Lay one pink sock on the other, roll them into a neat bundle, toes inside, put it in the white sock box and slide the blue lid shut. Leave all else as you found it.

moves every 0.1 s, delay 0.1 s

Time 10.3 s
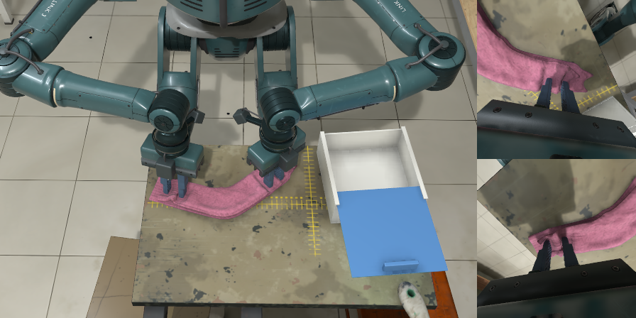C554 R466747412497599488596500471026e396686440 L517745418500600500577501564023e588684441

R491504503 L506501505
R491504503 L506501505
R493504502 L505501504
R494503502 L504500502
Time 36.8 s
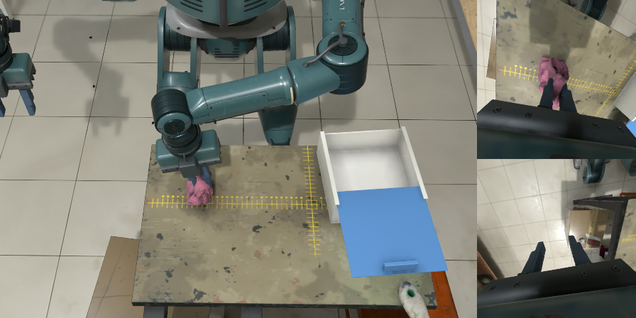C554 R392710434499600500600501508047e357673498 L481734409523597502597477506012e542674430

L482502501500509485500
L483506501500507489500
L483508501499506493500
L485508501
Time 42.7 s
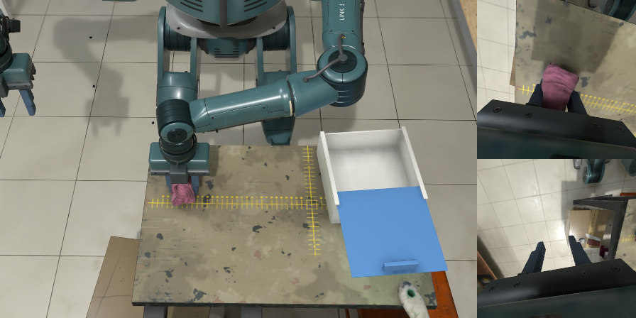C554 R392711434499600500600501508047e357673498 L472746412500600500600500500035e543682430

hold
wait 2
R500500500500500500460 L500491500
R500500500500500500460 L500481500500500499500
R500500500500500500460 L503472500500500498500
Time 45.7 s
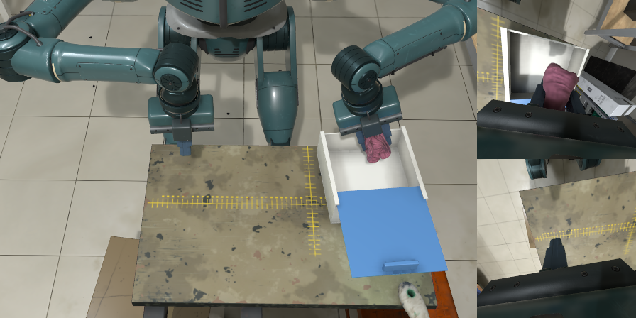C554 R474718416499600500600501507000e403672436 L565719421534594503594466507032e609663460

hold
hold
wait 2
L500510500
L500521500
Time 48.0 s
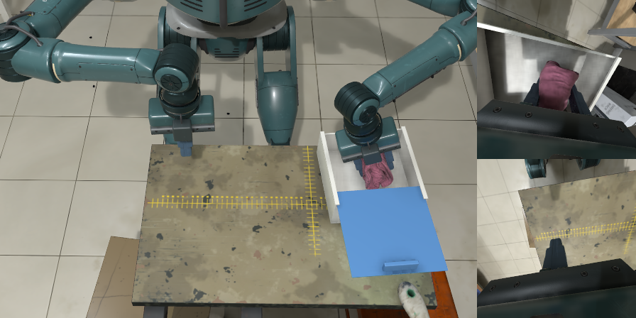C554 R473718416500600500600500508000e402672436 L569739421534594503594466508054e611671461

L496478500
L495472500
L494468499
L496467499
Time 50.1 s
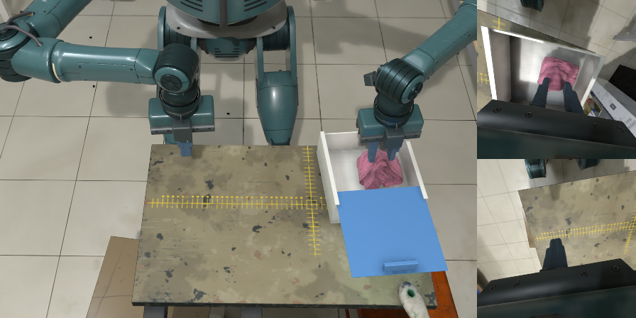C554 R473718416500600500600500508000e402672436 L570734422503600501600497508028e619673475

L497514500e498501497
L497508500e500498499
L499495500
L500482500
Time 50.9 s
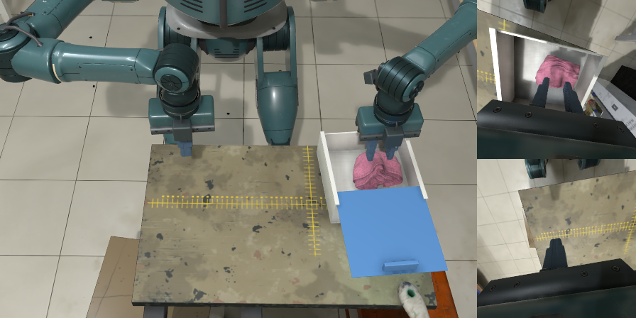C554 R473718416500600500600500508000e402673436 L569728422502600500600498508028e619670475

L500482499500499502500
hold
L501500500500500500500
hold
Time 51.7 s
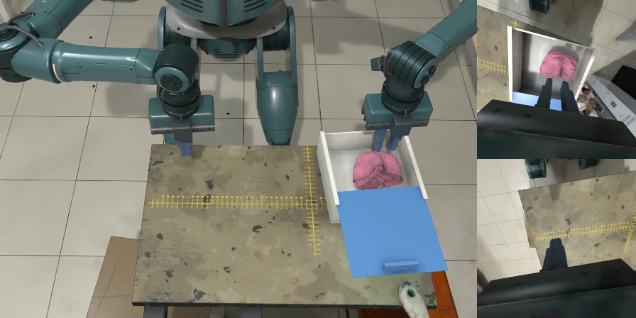C554 R473718416500600500600500508000e402673436 L569720418500600500600500508014e619668475

R528500513497499496500 L502494450497500500500e482492470
R541500519496499495500 L502494445497500499500e478493467
R548501523496499494500 L502495444497500499500
R552500525495499494500 L502497443496500500500
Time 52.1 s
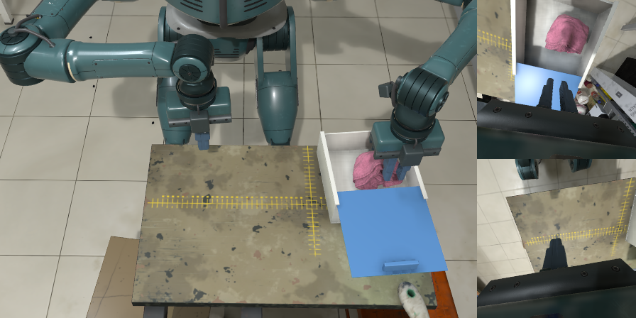C554 R484718421504600496600496509000e409673434 L570717398500600497600500508014e611666462

R553500526495499494500 L501499444495500500500
R554501526495499493500 L500501444495500499500
R553502524495498492500 L500502445495500499500
R553505523494498492500 L500506451495500499500
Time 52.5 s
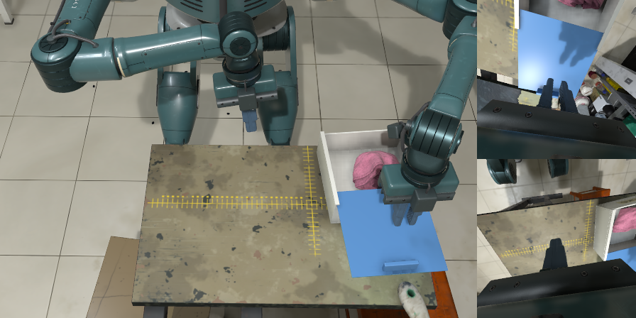C554 R510718433515598488598486511000e431673430 L570716371500600491600501508014e593666444

R553508521492498491500 L500510458
R553512520491498489500 L500513470
R553514518491498488500 L500512481498500500500
R551516516492498489500 L501507491
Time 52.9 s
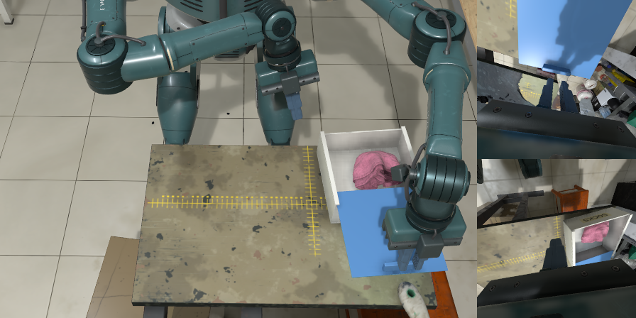C554 R533722442529593477595475516000e449675431 L570720356501599488600500508014e579669436

R547517513493498490500 L501503497
R538519507495499493500
R530520502497499496500
R521518499498500498500
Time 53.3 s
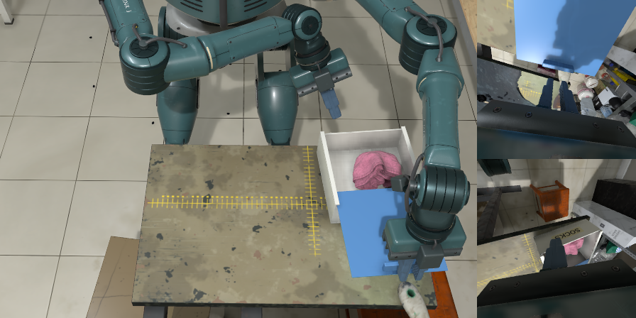C554 R550729446539587470592466521000e460678434 L570722354500599486600501508014e579670436

R514515497
R507508498
R502503499
hold
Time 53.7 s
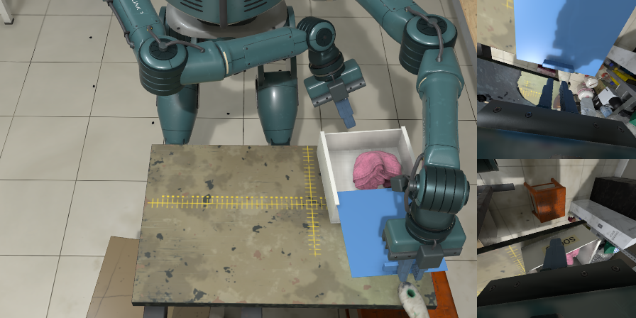C554 R557735446541586469591465521000e465682437 L570722354501599486600501508014e579670436

hold
R500500498e499504500 L499507501
R500500496 L498513503
R501500494 L498516509
R501500494 L498513515501500500500
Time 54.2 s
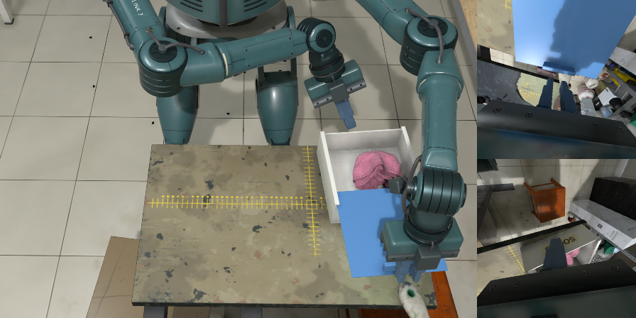C554 R557735445541586469591464521000e465683437 L570724355501599486600501508014e580671436

R501500493 L498508525504500500500
R501500493 L497504533506500500500
R501500494 L497501538508500501500
R501500496 L497500541508500501500e523495516
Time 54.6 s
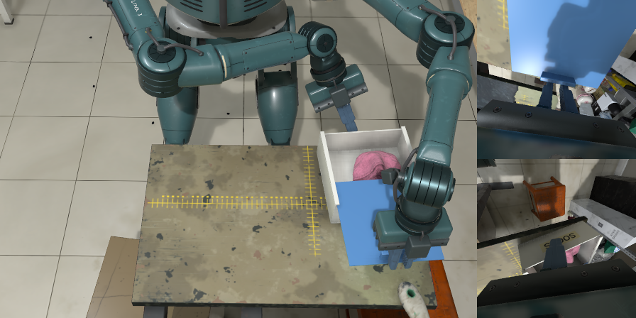C554 R558735442541586469591464521000e464683436 L569729367501600492600500508014e592671443

R500500497 L497499541506500501500e525494520
L497499539
L497499535502500500500
L497499531
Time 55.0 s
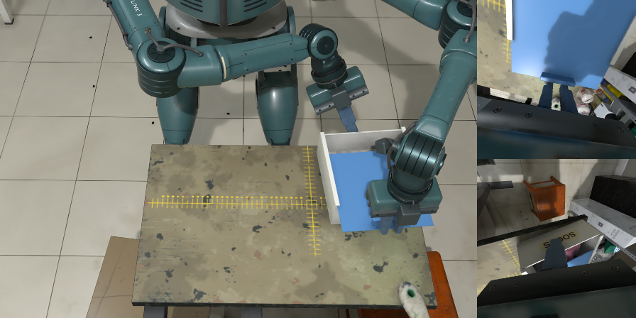C554 R558735441541586469591464521000e464683436 L567729382500600499600500509014e600670450

L498500524
L499500516
R500500500 L499500510
L499500507
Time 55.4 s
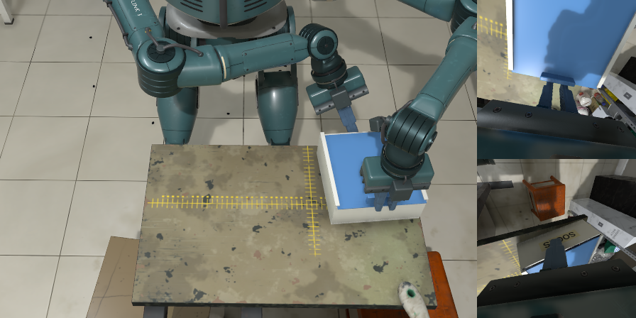C554 R558735441541586469591464521000e464683436 L567728392500600500600500508014e606670456

L499500506
L499500506
L499500506
L500501507
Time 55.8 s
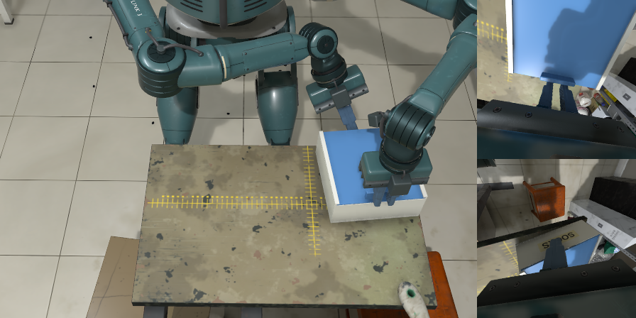C554 R558735442541586470591464522000e464683436 L566728395500600499600500509014e608670457

L499501507
L499502507
hold
hold
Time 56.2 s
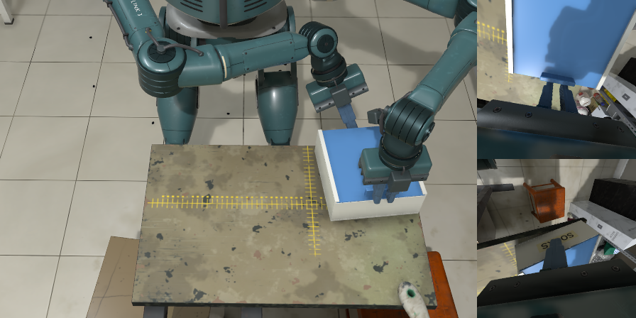C554 R558735443541586471591464522000e464683436 L566728396500600498600500509014e608670458

hold
R499498498 L500501497
R498496504 L501497489
R496488509 L501488486
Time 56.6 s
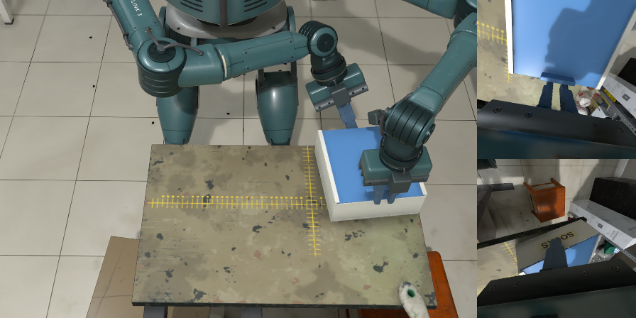C554 R558735443541586469591464521000e465682436 L567727394500600500600500509014e607670456

R495481509 L501482489
R496486505 L500487494
L500495498
L500500500
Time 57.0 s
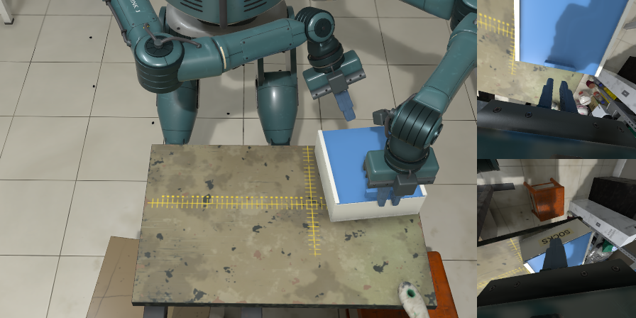C554 R556729446541586469591464521000e464679436 L567722391500600500600500508014e605668455

hold
R499499500500500500540 L500499500500500500536
R494495500502500501540 L500494499
R488490499504500502540 L500487497
R482487499506501503538 L500481497
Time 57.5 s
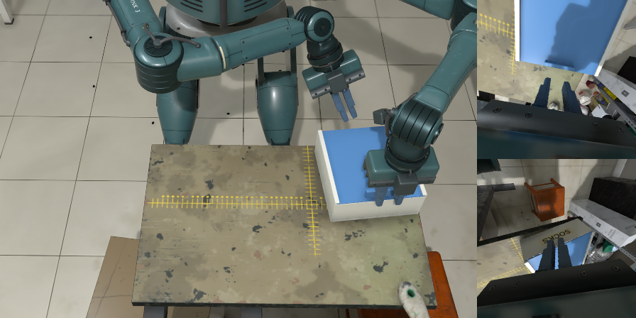C554 R555728446540587470591465521017e462678435 L567721391500600500600500508033e605667454

R479485499507501504500 L500479497
R478483499507501505500 L500480497
R478483499507501505500 L500484497
R481486499506501504500 L501491498
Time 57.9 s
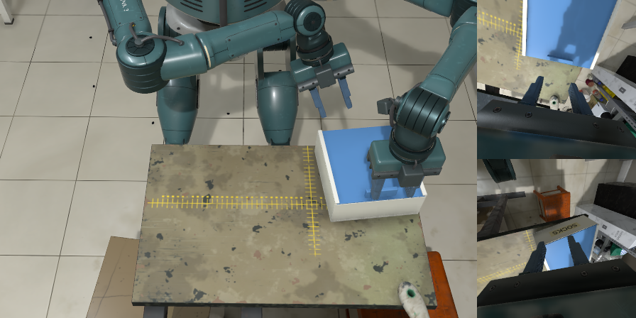C554 R546721445534591479594468516050e455675433 L567712389500600500600500508050e604664454

R485489499505501503500
R491494500
R497498500
R500500500
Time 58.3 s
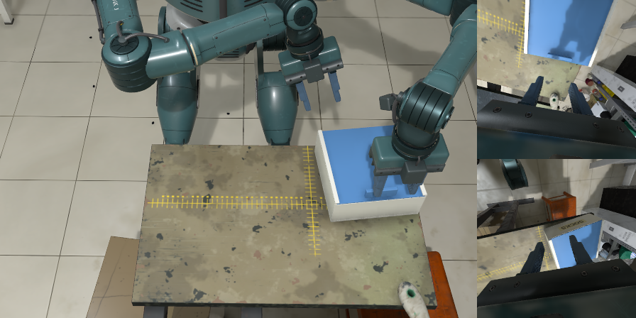C554 R540717445531594484595471513050e452674432 L567711389500600500600500508050e604664454

L500500500
hold
hold
hold
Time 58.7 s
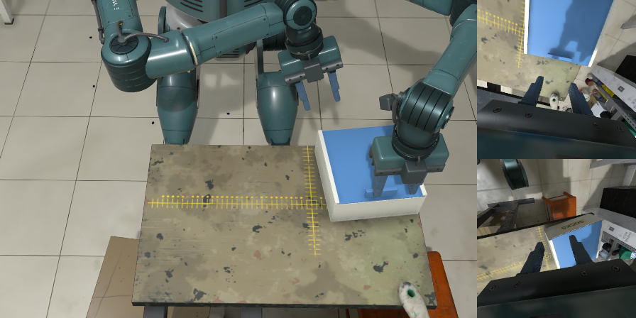C554 R540717445531594484595471513050e452674432 L567711389500600500600500508050e604664453

hold
hold
hold
hold
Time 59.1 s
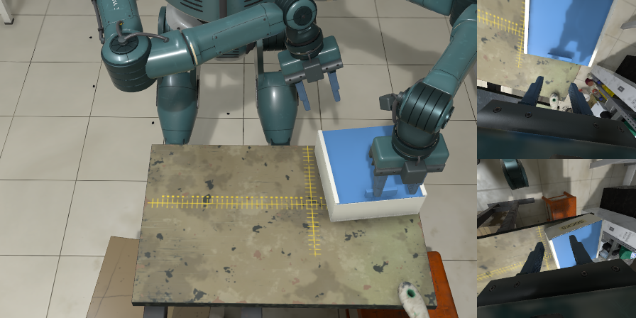C554 R540717445531594484595471513050e452674432 L567711389500600500600500508050e603664453

done
